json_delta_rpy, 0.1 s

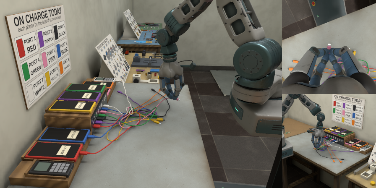R 401 -89 86, -14 3 -99, 88 47 -11, 2, tips 0 -13 159, 14 0 159, 0 9 157, -8 0 158. Base. Camera 433 862 530, 11 -90 -42, -99 -12 0

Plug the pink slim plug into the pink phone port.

{"arm": {"position": {"x": 4.5, "y": -4.4, "z": 2.4}, "rotation": {"roll": -0.1, "pitch": 0.0, "yaw": -4.2}, "grip": 0.00}}
